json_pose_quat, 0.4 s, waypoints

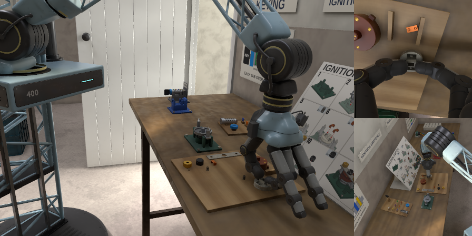R 794 62 23, -1 0 -100, 83 -56 -1, 10, tips 0 -21 157, 30 124 158, 0 13 159, -30 123 158. Camera 887 -555 376, -44 83 -33, 88 48 3
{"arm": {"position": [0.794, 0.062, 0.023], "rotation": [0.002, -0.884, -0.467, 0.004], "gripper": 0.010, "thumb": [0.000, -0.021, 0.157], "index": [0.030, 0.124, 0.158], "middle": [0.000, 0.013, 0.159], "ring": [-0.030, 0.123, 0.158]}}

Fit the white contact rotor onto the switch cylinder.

{"arm": {"position": [0.779, 0.073, 0.081], "rotation": [0.003, -0.928, -0.372, 0.004], "gripper": 0.000, "thumb": [0.000, -0.016, 0.156], "index": [0.030, 0.114, 0.166], "middle": [0.000, 0.008, 0.157], "ring": [-0.030, 0.111, 0.167]}}
